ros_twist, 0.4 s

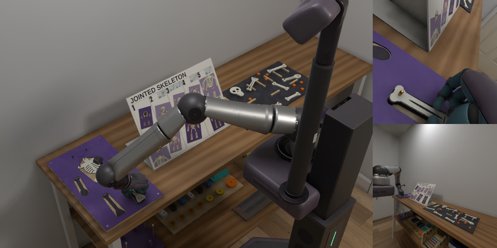R 418 421 20, 9 0 -100, 2 -100 0, 3, tips 18 33 107, 18 57 108, 6 45 63, -10 43 56, -22 42 51. Base. Camera -564 1021 1364, 57 -49 -66, -65 -76 0

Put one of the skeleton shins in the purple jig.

twist: {linear: {x: 0.000, y: 0.000, z: -0.005}, angular: {x: 0.00, y: 0.00, z: 0.00}}
gripper: {position: 0.000}
thumb: {thumb_x: 0.000, thumb_y: 0.000, thumb_z: 0.000}
index: {index_x: 0.000, index_y: 0.000, index_z: 0.000}
middle: {middle_x: 0.000, middle_y: 0.000, middle_z: 0.000}
ring: {ring_x: 0.000, ring_y: 0.000, ring_z: 0.000}
little: {little_x: 0.000, little_y: 0.000, little_z: 0.000}
cmd_vel: {linear: {x: 0.000, y: 0.000}, angular: {z: 0.000}}
